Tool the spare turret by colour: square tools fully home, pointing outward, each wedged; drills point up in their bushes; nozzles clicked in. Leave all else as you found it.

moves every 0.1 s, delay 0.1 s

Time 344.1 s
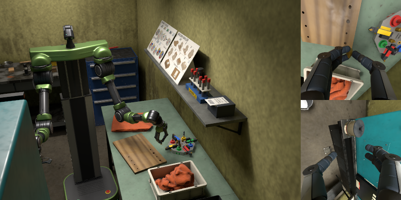C529 R343791550517574435520433429070t500456646i512543647m488543647e322766655 L521811679500600500584500554003t500511644i512490646m488490646e448783728

L562499547497496496500
L562500547497496495500
L561502546496495494500
L557512544496496494500
L552523539495496493500
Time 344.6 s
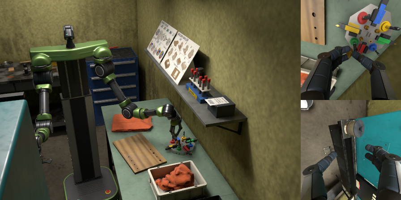C529 R343791550517574435520432429070t500456646i512543647m488543647e322766655 L549812700505600496580499560003t500511644i512490646m488490646e461779735

L540536530495497493500
L527544521495498493500
L513547511496499494500
L504543505497500495500
L499531501
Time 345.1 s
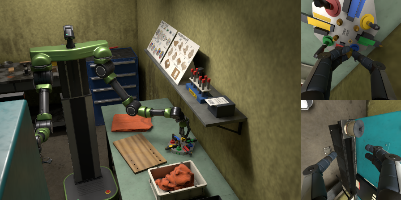C529 R343791550517574435520432429070t500456646i512543647m488543647e322766655 L567827712514598489577496563003t500511644i512490646m488490646e466778741

L498519500499500498500
hold
hold
hold
hold
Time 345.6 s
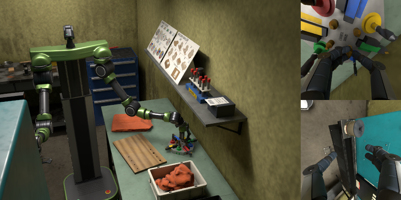C529 R343791550517574435520433429070t500456646i512543647m488543647e322766655 L567836712517598487577495563003t500511644i512490646m488490646e464779742

Lt500485493i500515493m500516492
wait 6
L498498500
hold
hold
hold
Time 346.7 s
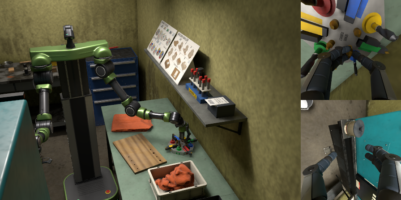C529 R343791550517574435520433429070t500456646i512543647m488543647e322766655 L567836712517598488577495563003t500511644i512491646m488490646e464779742

hold
L498501500502500501500
L498502499503500502500
L499504498503500502500
L499505499
L499503500
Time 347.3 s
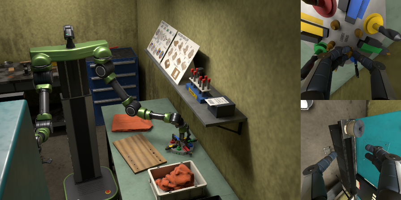C529 R343791550517574435520433429070t500456646i512543647m488543647e322766655 L567838712514598491577495563003t500511644i512491646m488490646e465778740

L498501501
L497500502
L496501502
L497501501501500502500
L499501501502500505500
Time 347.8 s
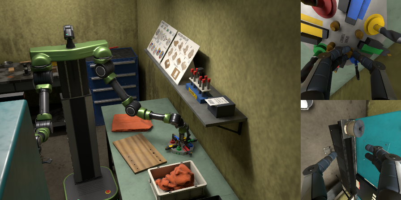C529 R343791550517574435520433429070t500456646i512543647m488543647e322766655 L566839712515598491577495563003t500511644i512491646m488490645e465778740

L501501500503500508500
L503502499504500511500
L504502498505500513500
L504503498505500514500
L502503499504500510500
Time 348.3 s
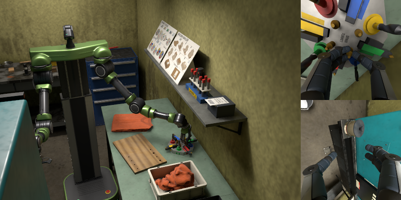C529 R343791550517574435520432429070t500456646i512543647m488543647e322766655 L568839711501600496578502563003t500511644i512491646m488490645e474770737

L500503500
hold
L498503501500500501500
hold
hold
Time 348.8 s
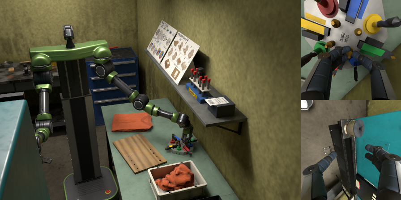C529 R343791550517574435520432429070t500456646i512543647m488543647e322766655 L568839711494600499577505563003t500511644i512491645m488490645e481761734

hold
L499502502497500503500
L499503502494499506500t500477488i500521489m500522489
L498507503495499506500t500474485i500523487m500524487
L495512502i500524487m500525487
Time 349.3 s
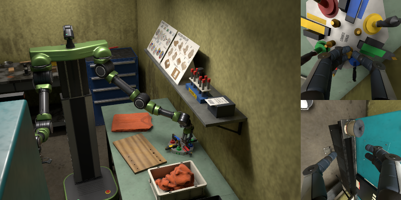C529 R343791550517574435520432429070t500456646i512543647m488543647e322766655 L569839711490599495577511563002t500510643i512491645m488491645e483758734

L493516502t500474485
L492518502
L492519502t500473483i500523488m500523488
L491520502
L492517502
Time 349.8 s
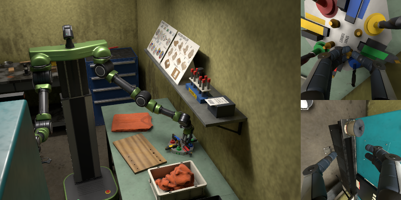C529 R342791550517574435520432429070t500456646i512543647m488543647e322765655 L568841711489599494576513563001t500509642i512491645m488491645e486754734

L491517502
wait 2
L493513502
L494509501
L496505501
L497502501
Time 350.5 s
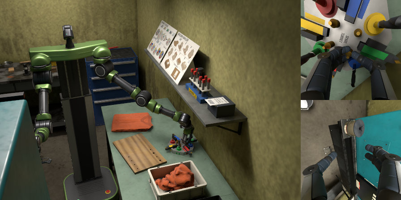C529 R342791550517574435520432429070t500456646i512543647m488543647e322765655 L568841712488599494576513563001t500509642i512491645m488491645e487754734

L497501501
hold
hold
hold
L496499499503500493500t500477487i500521489m500521489
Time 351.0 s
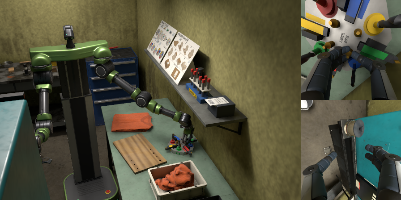C529 R343791550517574435520432429070t500456646i512543647m488543647e322766655 L569841712488599494576513563001t500509642i512490645m488491645e486755734

L495495498506500487500t500489495i500511495m500511495
L495493498505500488500t500503502i500498500m500498500
L496492499503500493500t500508503i500494501m500493501
Lt500507503i500493501m500492501
Lt500506502i500494501m500494501
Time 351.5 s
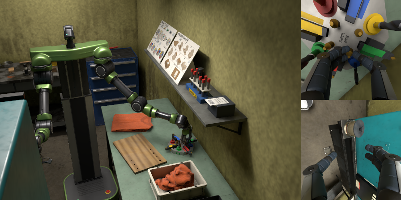C529 R343791550517574435520433429070t500456646i512543647m488543647e322766655 L568840711499600499577501564008t500513644i512488646m488488646e477766735

Lt500502501m500498501
Li500499500
Lt500499500i500501500m500501500
L499498500
L498495500
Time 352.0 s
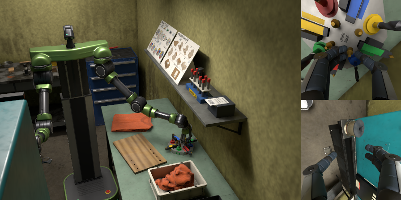C529 R343791550517574435520433429070t500456646i512543647m488543647e322766655 L568839711500600500577500564017t500518646i512483647m488483647e476766735

L498489501
L496477502
L493465503
L487454505
L482451506
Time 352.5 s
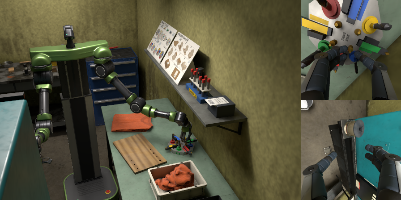C529 R343791550517574435520433429070t500456646i512543647m488543647e322766655 L567832711500600500577500564016t500517646i512484647m488484647e474769736

L485463504
hold
L497494501
hold
hold
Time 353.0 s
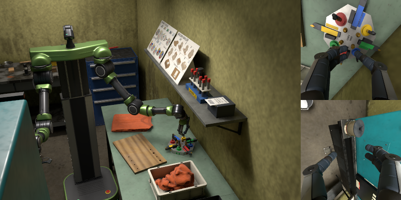C529 R343791550517574435520433429070t500456646i512543647m488543647e322766655 L563819713500600499577500564016t500517646i512484647m488484647e470773737

L492484503t500504500i500496500m500497500
L486470505t500512500i500488500m500488500
L486468505t500520500i500480500m500480500
L490478503t500523500i500477500m500476500
L495490502
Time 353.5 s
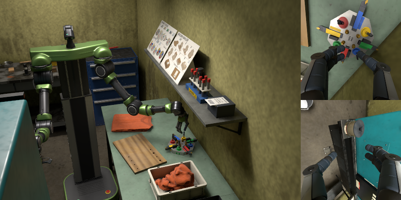C529 R343791550517574435520433429070t500456646i512543647m488543647e322766655 L560812714500600499577500564036t500528646i512474647m488474647e469774738

hold
hold
Li500498500
L499498501
hold
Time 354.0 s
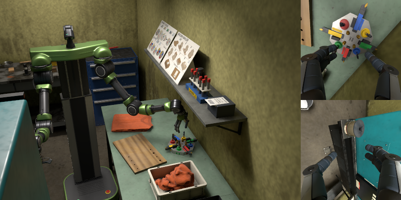C529 R343791550517574435520433429070t500456646i512543647m488543647e322766655 L559810714500600500577500564069t500544646i512458647m488457647e468775738

hold
hold
L498499501498497493500t500496500i500504500m500504500
L499499502495493486500t500488500i500512500m500512500
L500500503491482481500
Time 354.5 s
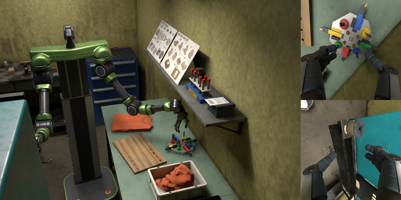C529 R343791550517574435520433429070t500456646i512543647m488543647e322766655 L559809714502600499576499564068t500543646i512458647m488457647e468775738

L502499504487470479500t500488500i500512500m500512500
L505499506482457481500t500489500i500512500m500512500
L508500507478448484500t500490498i500507499m500507499
L511500507474444488500t500496500i500503500
L512500507471444491500t500493498i500505499m500506499
